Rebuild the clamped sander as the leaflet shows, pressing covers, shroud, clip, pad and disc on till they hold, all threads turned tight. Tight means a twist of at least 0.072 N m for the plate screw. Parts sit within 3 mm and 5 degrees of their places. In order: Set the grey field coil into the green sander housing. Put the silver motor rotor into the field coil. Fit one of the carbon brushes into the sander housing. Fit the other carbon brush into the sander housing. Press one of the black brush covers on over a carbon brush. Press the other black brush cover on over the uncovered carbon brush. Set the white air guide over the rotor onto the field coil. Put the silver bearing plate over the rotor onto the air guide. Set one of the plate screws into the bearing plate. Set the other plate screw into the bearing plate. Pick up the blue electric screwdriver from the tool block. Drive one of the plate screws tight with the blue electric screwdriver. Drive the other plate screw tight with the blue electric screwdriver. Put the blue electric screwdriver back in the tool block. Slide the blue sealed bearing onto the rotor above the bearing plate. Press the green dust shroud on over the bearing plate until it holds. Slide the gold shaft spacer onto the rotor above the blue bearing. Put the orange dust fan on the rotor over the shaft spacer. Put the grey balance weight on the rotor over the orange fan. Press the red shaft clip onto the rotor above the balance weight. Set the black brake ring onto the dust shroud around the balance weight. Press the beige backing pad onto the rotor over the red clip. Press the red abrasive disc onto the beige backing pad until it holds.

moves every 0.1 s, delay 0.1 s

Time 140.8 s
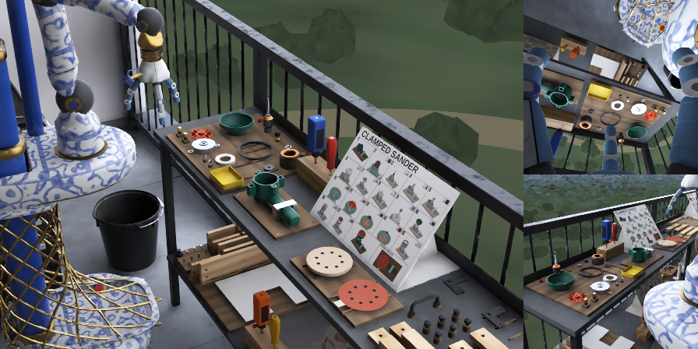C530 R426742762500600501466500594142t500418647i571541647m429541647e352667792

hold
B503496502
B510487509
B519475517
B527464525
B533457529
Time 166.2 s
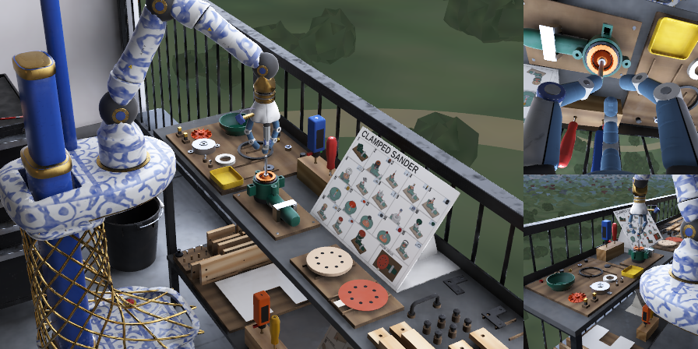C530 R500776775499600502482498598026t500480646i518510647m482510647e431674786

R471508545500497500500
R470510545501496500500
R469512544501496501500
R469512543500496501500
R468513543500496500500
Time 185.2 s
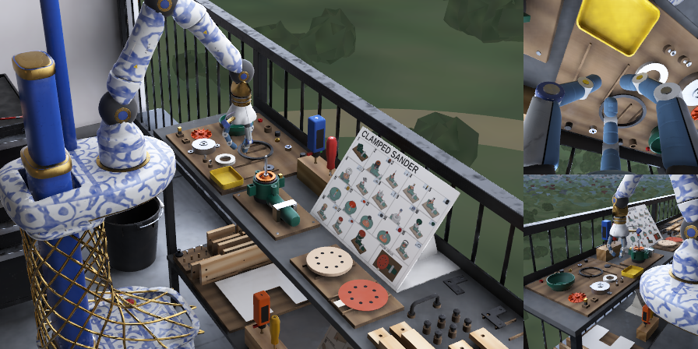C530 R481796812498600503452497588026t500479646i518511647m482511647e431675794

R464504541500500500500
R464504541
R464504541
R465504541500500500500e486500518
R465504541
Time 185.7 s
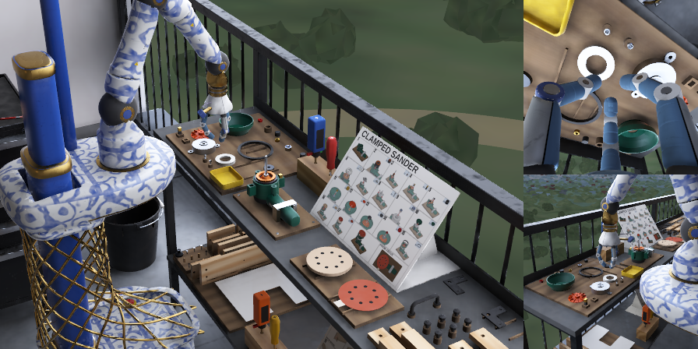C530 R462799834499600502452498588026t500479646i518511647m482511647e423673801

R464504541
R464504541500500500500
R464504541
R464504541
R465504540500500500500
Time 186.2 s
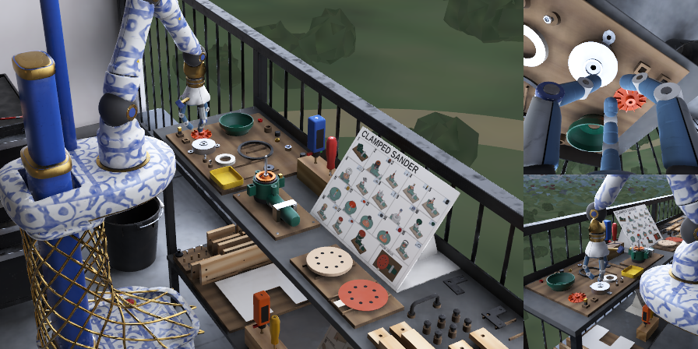C530 R443801855500600501452499588026t500479646i518511647m482511647e417675811

R466504539
R471504533
R479503524
R489501512
hold
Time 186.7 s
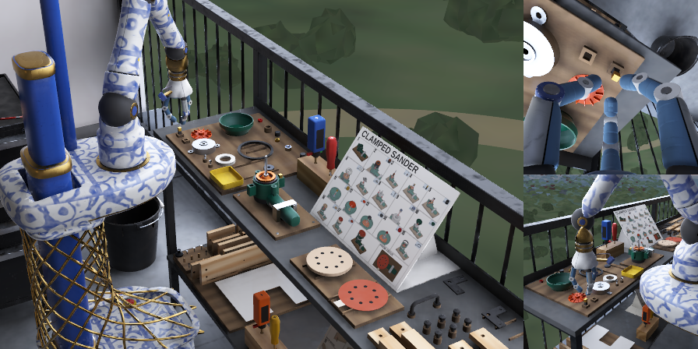C530 R429803872500600500452499588026t500479646i518511647m482511647e412678821

R500499500500500500500
hold
hold
R501511499500499500500
R501521499
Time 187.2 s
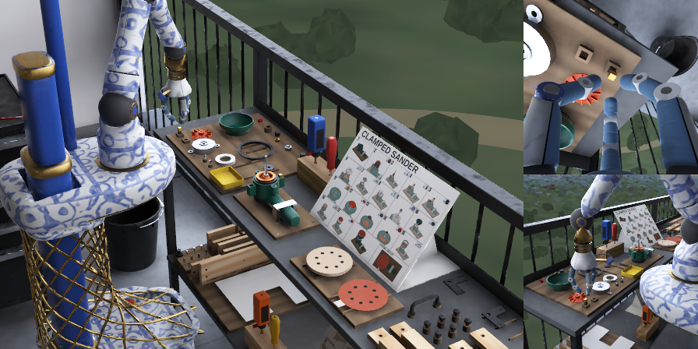C530 R428803872500600500452499588026t500479646i518511647m482511647e411679822

R500523499
R500517499
R500509499
hold
R500500500
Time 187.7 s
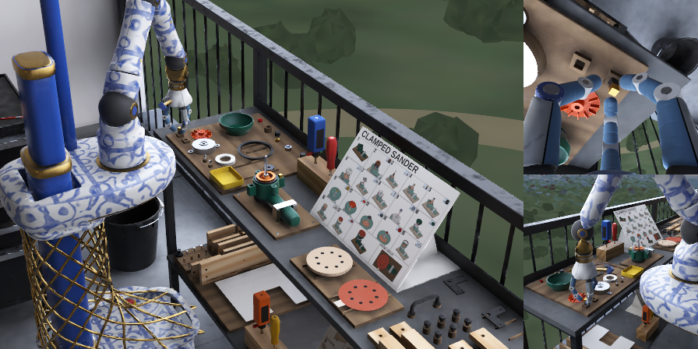C530 R429812872500600500452500588026t500479646i518511647m482511647e414683827

hold
Rt500502500i497498500m503498500
Rt500504500i495497500m505497500
Rt500504500
Rt500504501i495497500m505497500
Rt500504501i495497500m505497500
Rt500505500i495497500m505497500
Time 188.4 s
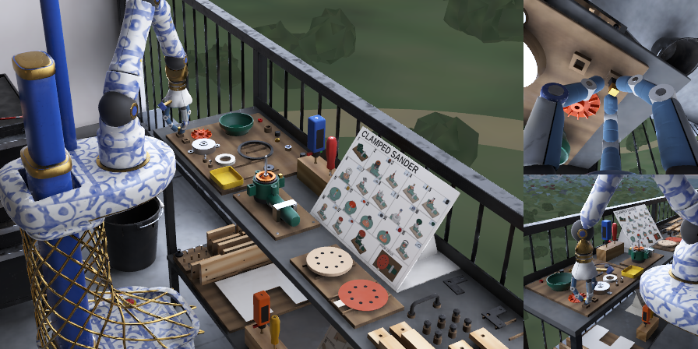C530 R429812872500600500452500588016t500483647i513508647m486508647e414683827

Rt500506499i499499499m501500499
Rt500506499
Rt500505500
Rt500504501m501500500
Rt500501500m501500500
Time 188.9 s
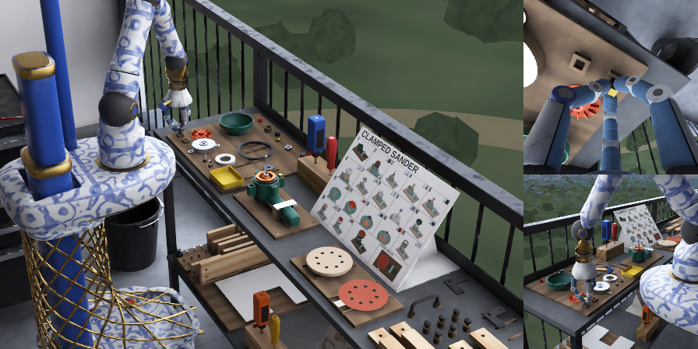C530 R429812872500600500452500588009t500491646i512506647m488507647e414683827

Rt500502498i494498497m505497497
Rt500505496i490495495m510494494
Ri491496496m509495496
hold
Rm508497497
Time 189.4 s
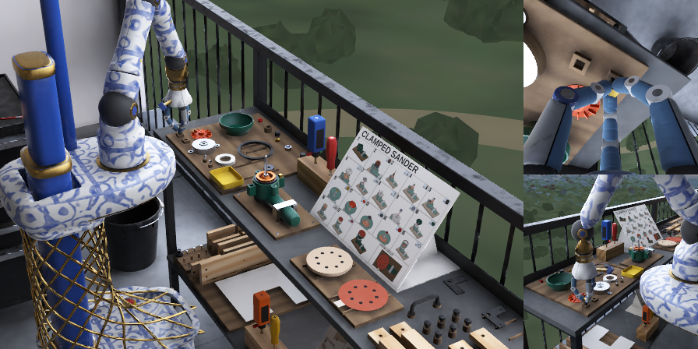C530 R429812872500600500452500588005t500493646i511505646m489506646e414683827

Rm508497496
hold
hold
R500496500
R500493500
R500492500
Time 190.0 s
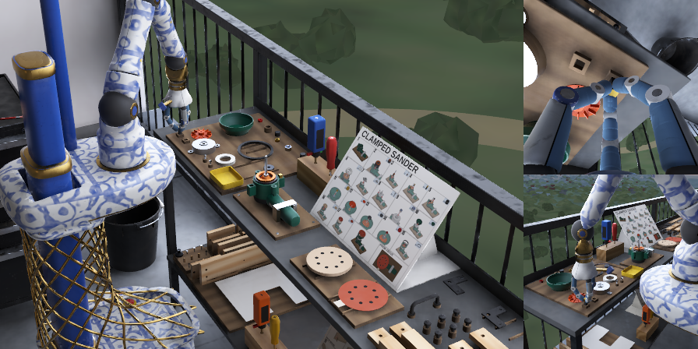C530 R429811872500600500452500588005t500493645i511505646m489506646e413682827

R501491499
R504488493
R508485485
R516486472
R523489461500500501500
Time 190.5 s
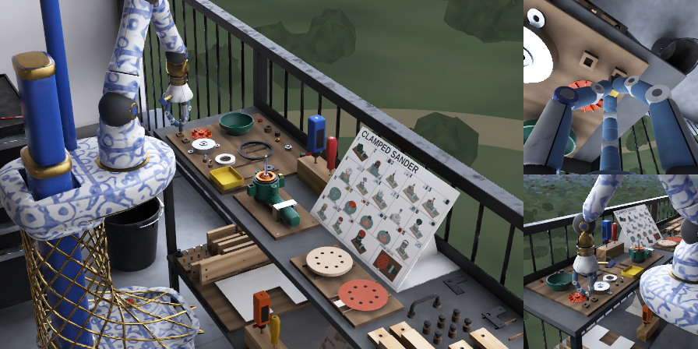C530 R430806869500600500452500588005t500493645i511505646m489506646e413679822

R527491454e505488472
R528492452
R528492452500500500500
R529492451t500503498i492496496
R529492451500500500500
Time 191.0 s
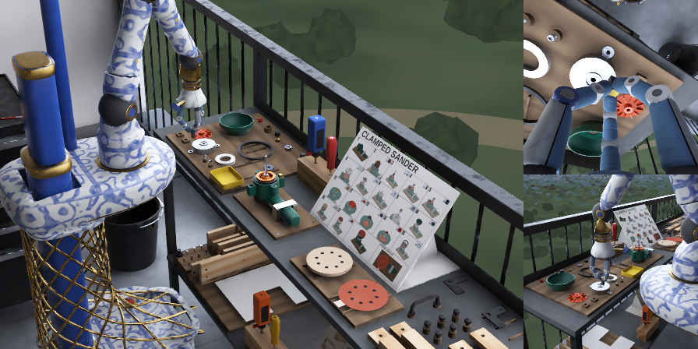C530 R444801846499600502452498588005t500493645i511505646m489506646e416673807

R528493451
R528493451500500500500
R529492451
R529492451
R529493451500500500500
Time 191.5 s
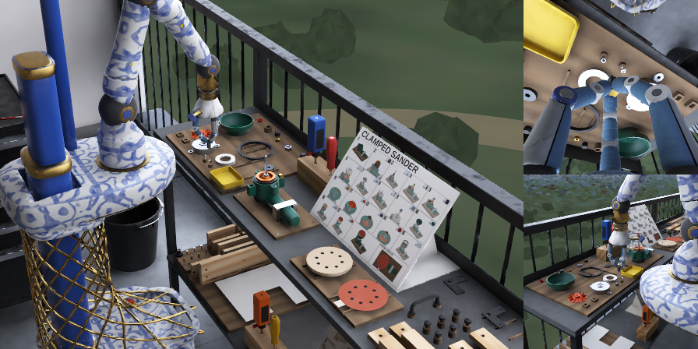C530 R459797820498600503452497587005t500493645i511505646m489505646e417670794

R529493451
R529492450
R529492451499500500500
R529493451
R529493451500500501500
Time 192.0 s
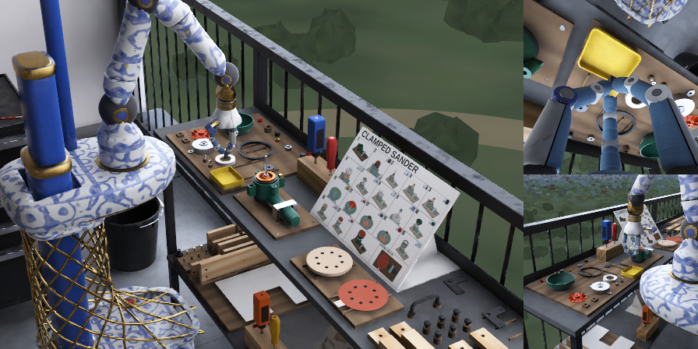C530 R474793795498600504452496587005t500493645i511505646m489505646e421670787

R529493451e520507493
R528497451
R527502454
R521509463
R514515476
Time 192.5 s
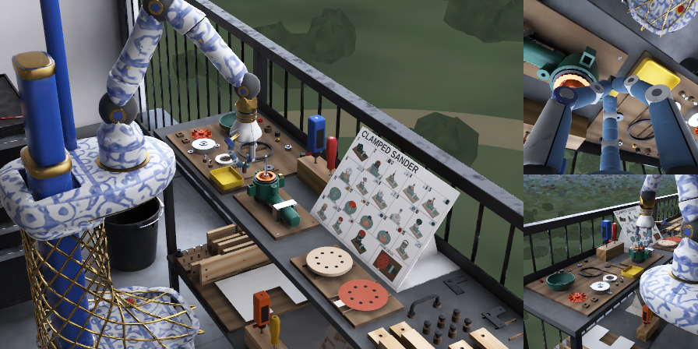C530 R489791770497600505452494587005t500493645i511505646m489505646e432674781

R507512489
hold
hold
hold
hold
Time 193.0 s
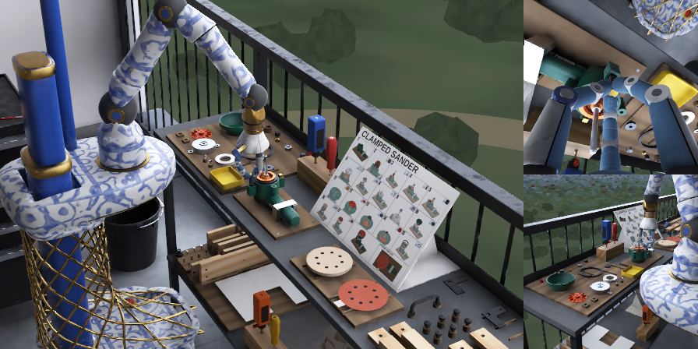C530 R493795763497600504452495587005t500493645i511505646m489505646e438677779

hold
hold
R500501501
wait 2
R500501500
R500502500t500503499i491496495
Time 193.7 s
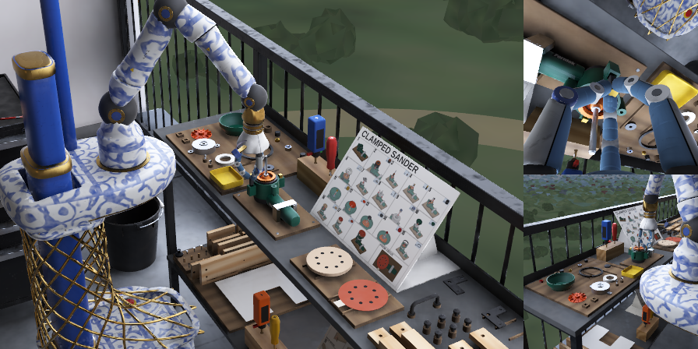C530 R493795763497600504452495587005t500493645i511505646m489505646e439677779

R500502500
hold
R500501500
R500502500
R500503500
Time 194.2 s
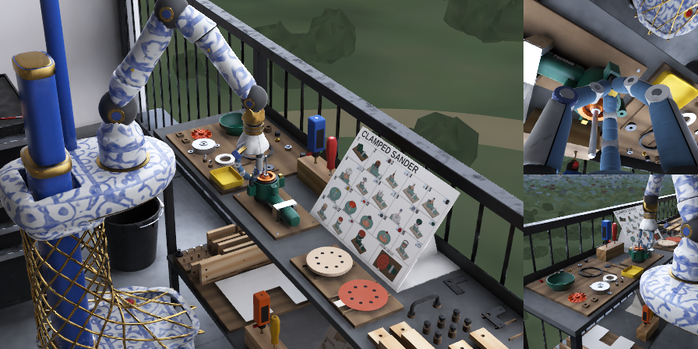C530 R493796763497600504452495587005t500492646i511504646m489505646e439678779

R499505500
R500499500
hold
Ri492498496
hold
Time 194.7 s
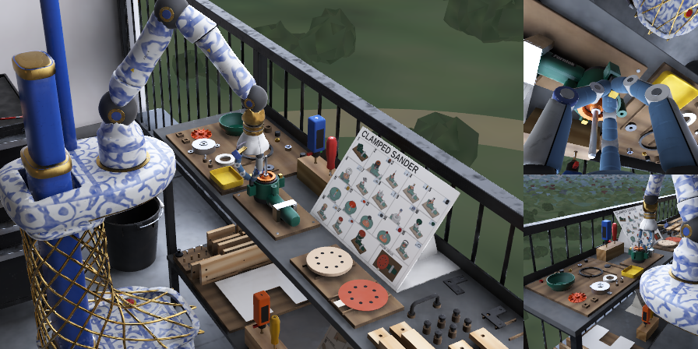C530 R493796763497600504452495587005t500492646i511503645m489505646e439678779

R500500500
hold
hold
R500500499
R500500498
R500500497
Ri492499496
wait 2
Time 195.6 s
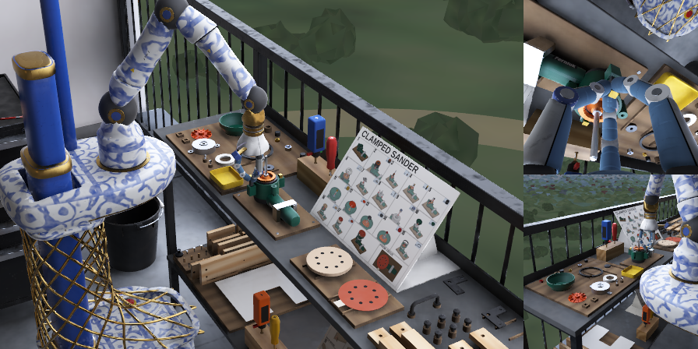C530 R493796762497600504452495587005t500492646i511503645m489505646e439678779

R500501501
hold
R500501501
R500502500
R500503500
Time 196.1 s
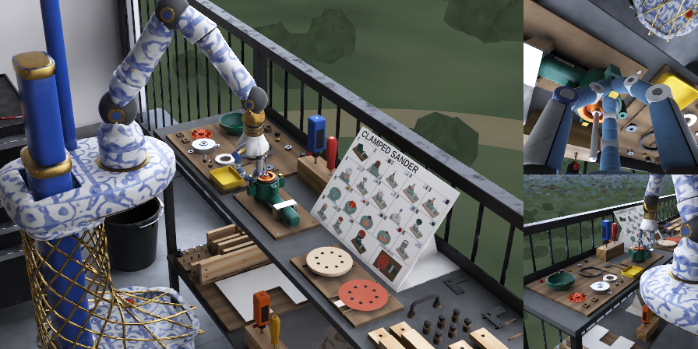C530 R493797763497600504452495587005t500493646i511504645m489505646e440678779

R500500500i492498497
hold
Rm509498496
hold
hold
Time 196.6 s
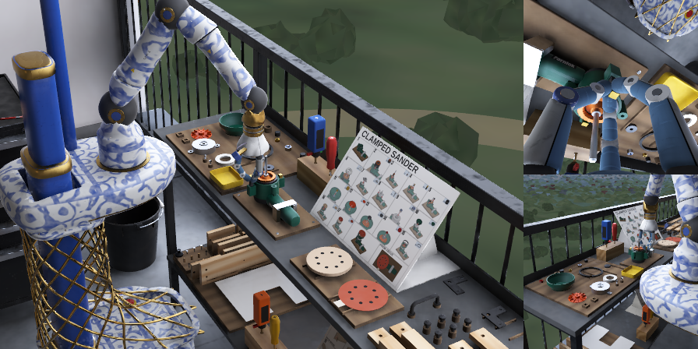C530 R493797763497600504452495587005t500493646i510504645m489505646e440678779

hold
R500497500
R500494500
R500495500
hold
hold
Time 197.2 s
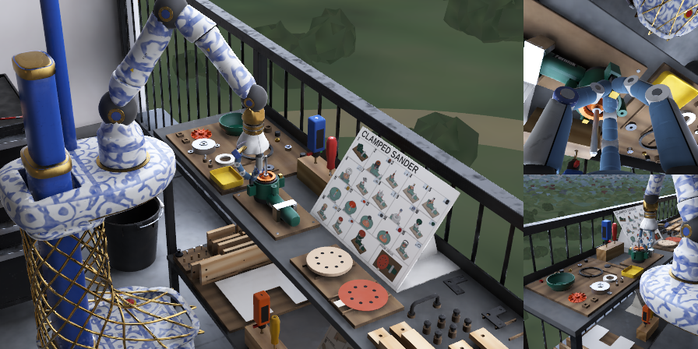C530 R493795763498600504452495587005t500493646i511504645m489505646e439677779

hold
hold
R500501500
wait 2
R500501500m509498496
R500502500
R500502500i491498496
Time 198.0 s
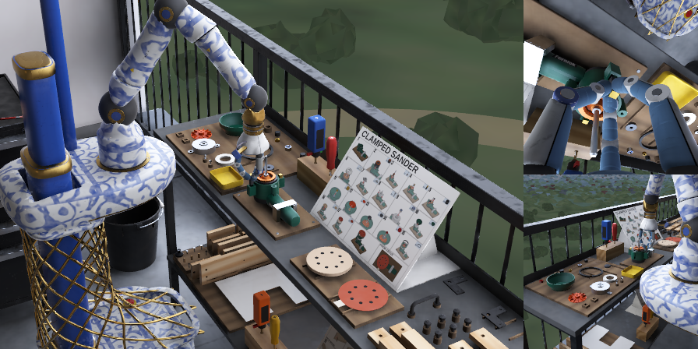C530 R493796763497600504452495587005t500493646i511504645m489505646e439678779

R500502500
hold
R500502500
R500503500
R500504500
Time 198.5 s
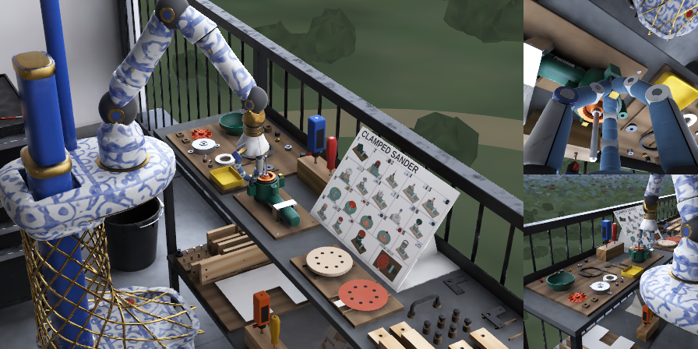C530 R493797763497600504452495587005t500493646i511504645m489505646e440678779

R500504500
R500504500
R499503500
R500500500i491499496
hold
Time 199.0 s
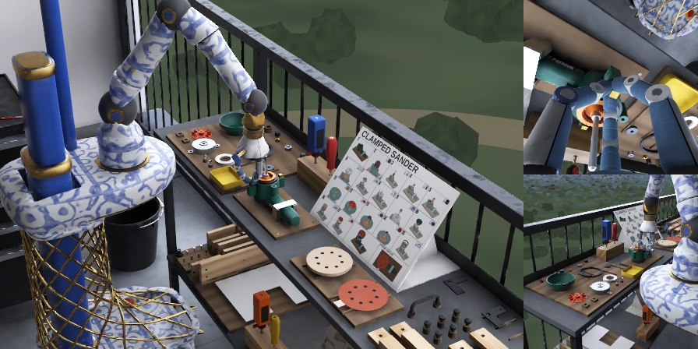C530 R493799763497600504452495587004t500493646i511504645m489505646e441679779

hold
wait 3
Rt500502499i492499497m507498497
Rt500501500i497500499m503499499
Rt500499500i501500500m499500500
Ri501501500m499501500
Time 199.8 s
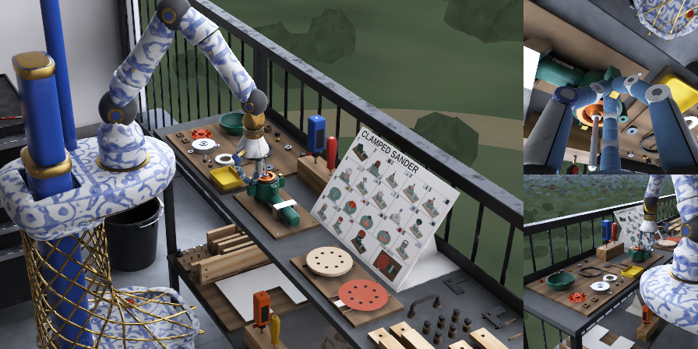C530 R493799763497600504452495587005t500493646i511504646m489505646e441679779

Rt500498500i501501500m498501500
Rt500497500i501501500m497502500
Rt500493500i504503499m494503500
Rt500491500i506505500m492505501
Ri504505500m491505501
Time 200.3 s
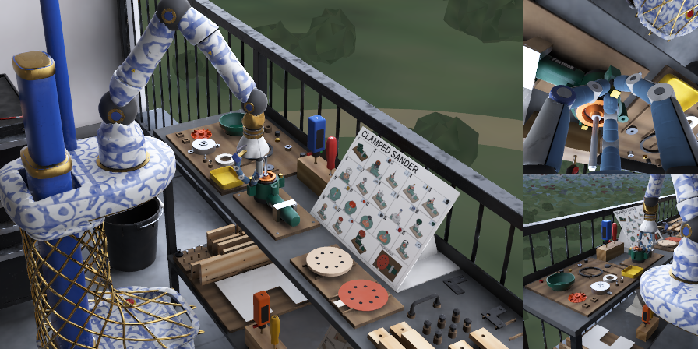C530 R493799763497600504452495587011t500489646i514505646m488507645e441679779

Rt500496501i501502501m492505502
Rt500498501m492504503
Rm492503503
R500500501m491503503
R500496501i499500500
R501491501m491502503
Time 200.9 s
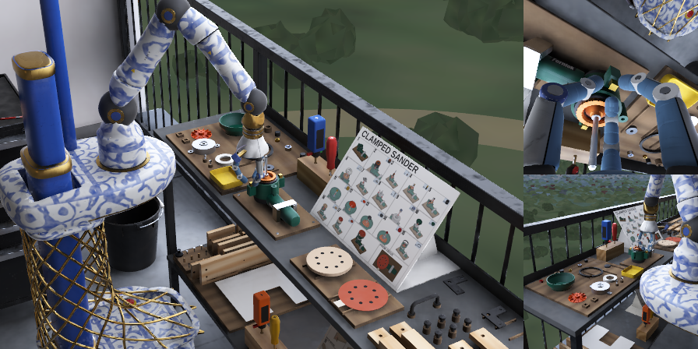C530 R493798763497600504452495587023t500481647i517509646m484511645e440678779

R501486500500501500500
R501484500
R500488499m504498500
Rm507497499
R500499500m508497498
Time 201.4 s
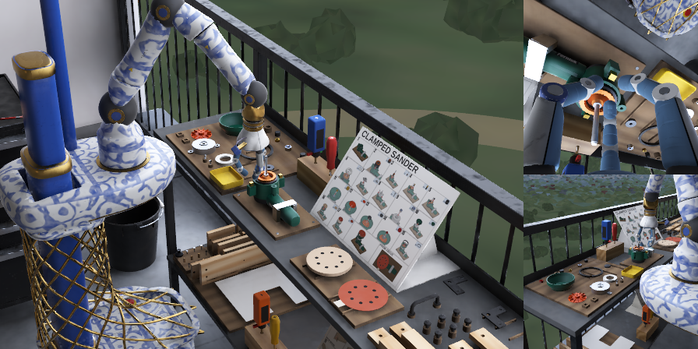C530 R493792763498600504452495588028t500481647i516509646m476513648e437676779

hold
R499499502t500498500i502501500m501500499
R495497512t500493500i506503500m495503500
R490494526t500494500m495503500
R486498540
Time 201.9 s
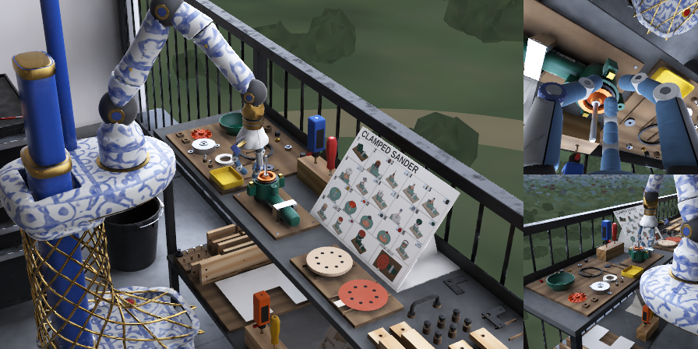C530 R492792765497600504452495588026t500479647i518510646m482511646e435676780

R485504548
R494509552
R505511552500500499500
R518512549499500499500
R526512547
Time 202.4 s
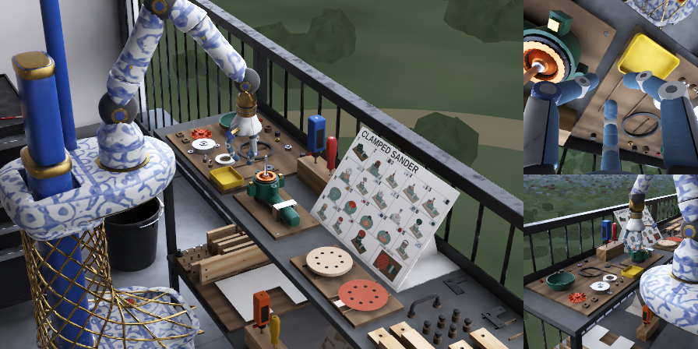C530 R488794789498600503452496588035t500475647i522512646m478513646e432674787

R532512543
R536511541500500499500
R539511538e527524524
R541511537e526527524
R542510535
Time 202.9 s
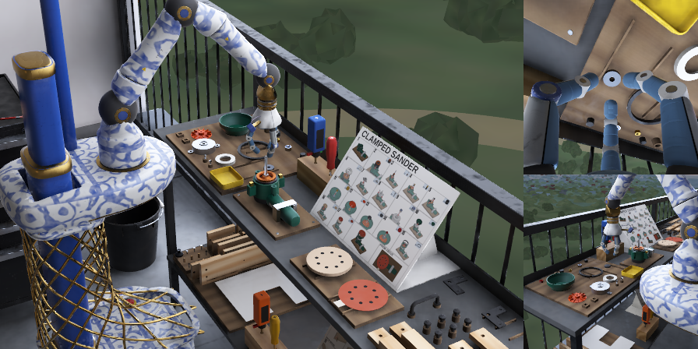C530 R505800811498600502452497588035t500475647i522512646m478513646e445685800

R542510534500500499500
R542510534500500498500
R542510534500500498500
R536509528
R528507521500500499500
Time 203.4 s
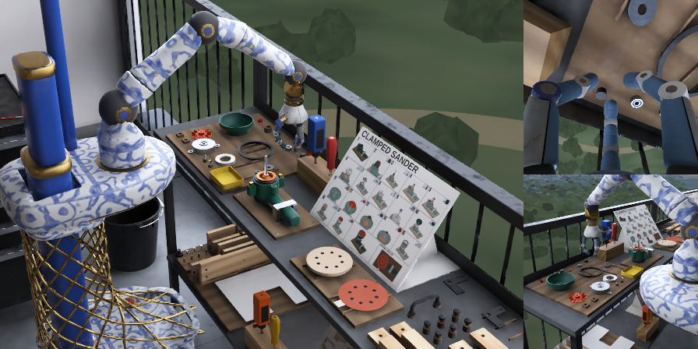C530 R526805830498600501452498588035t500475647i522512646m478513646e459703810

R516503512
hold
hold
hold
hold
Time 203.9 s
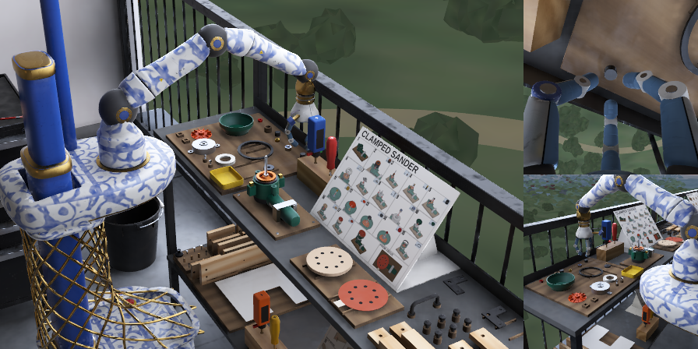C530 R534807836499600501452499588035t500475647i522512646m478513646e464711813

hold
hold
R501500499
hold
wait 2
R500507503
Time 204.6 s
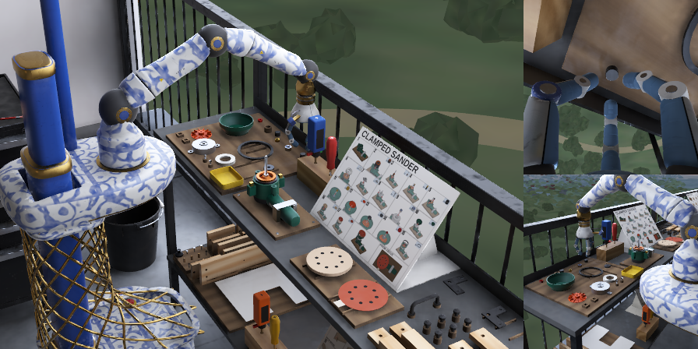C530 R534807836499600501452499588035t500475647i522512646m478513646e464711812

R501514505499500499500
R502519505
R501518503
R500516500
R500511500
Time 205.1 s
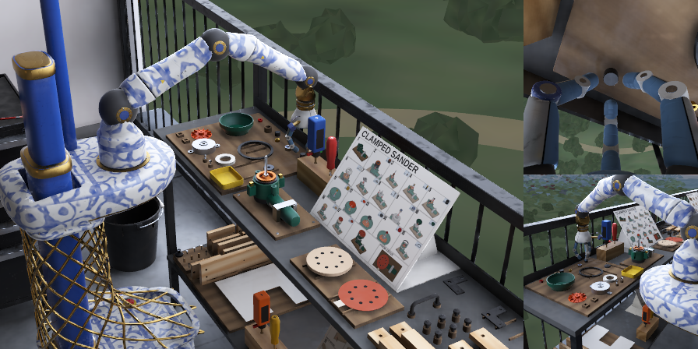C530 R534814838500600500452500588035t500475647i522512646m478513646e465716814

R500506500
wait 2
Ri500501500
hold
Rt500506499i496498500m504498500
Rt500506500
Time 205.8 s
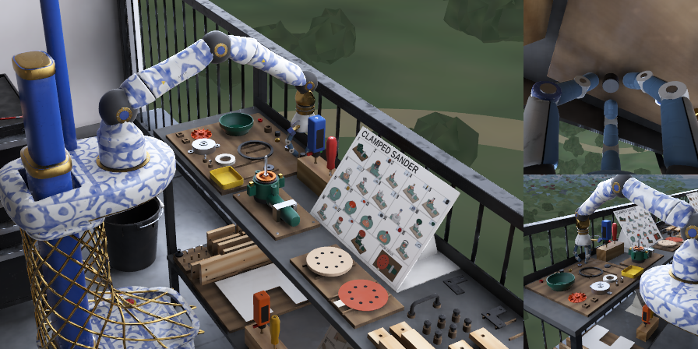C530 R534817838500600500452500588035t500475647i522513646m478513646e466717814

hold
Rt500504500i496498500m504497500
Rt500505500i496498500m504497500
Rt500505500i496498500
Rt500499500i501500500m504498500
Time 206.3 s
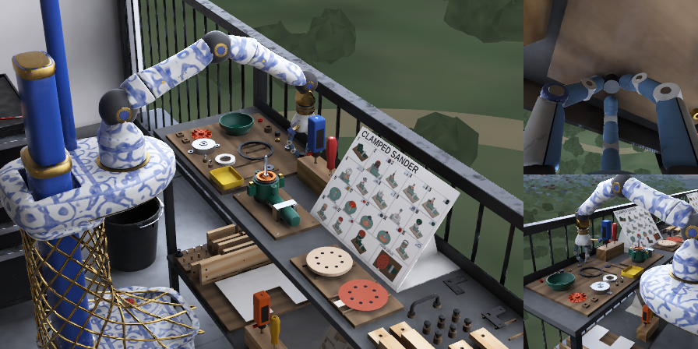C530 R534817837500600500452500588021t500483647i517510647m484509646e466717814

Rm504498500
Rt500499499m504498500
Rm504498500
Rm504498500
Rm504498500
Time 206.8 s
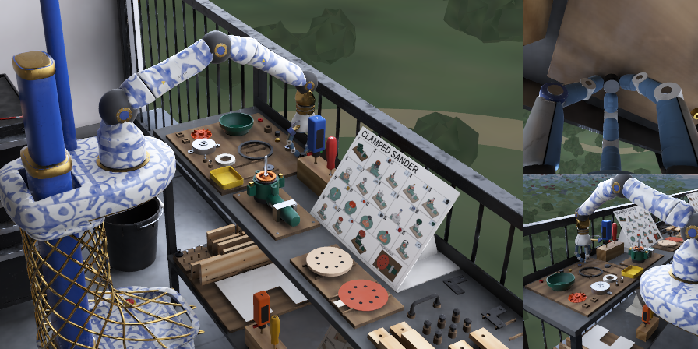C530 R534817838500600500452500588019t500482647i518510646m489506647e466717814

Rm504497500
Rm504497500
Rm504497500
Rt500502499i497499499m502499498
Rt500505498i493496497m505497496
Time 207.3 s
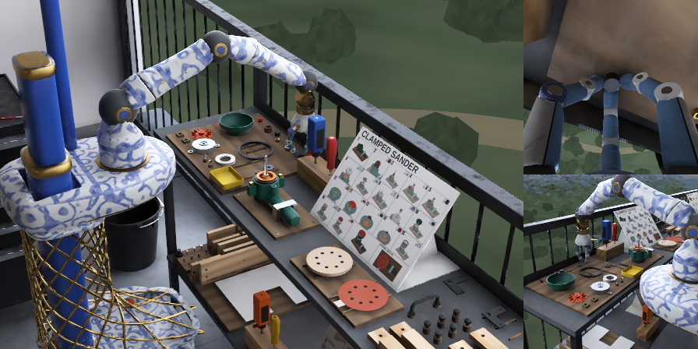C530 R534817838500600500452500588015t500482646i518510647m494503647e466717814

Rt500507497i491495496m506496495
Rt500505498i494496497m504497497
Rt500503499i496497499m502499499
hold
hold
